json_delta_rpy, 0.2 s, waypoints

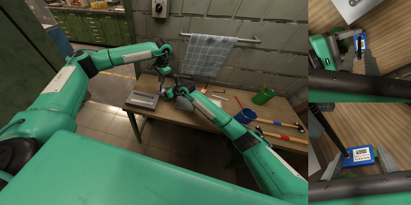R 662 108 820, 36 73 -59, 90 -44 0, 69. L 642 123 923, 1 0 -100, 68 73 1, 20. Base. Camera 129 22 1359, 60 17 -78, 28 -96 0

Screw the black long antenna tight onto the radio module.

{"right": {"position": {"x": 0.0, "y": 0.1, "z": 0.0}, "rotation": {"roll": 0.0, "pitch": 0.1, "yaw": 0.0}, "grip": 0.54}, "left": {"position": {"x": 0.1, "y": -0.1, "z": 0.0}, "rotation": {"roll": 0.0, "pitch": -0.1, "yaw": 0.1}, "grip": 0.19}}
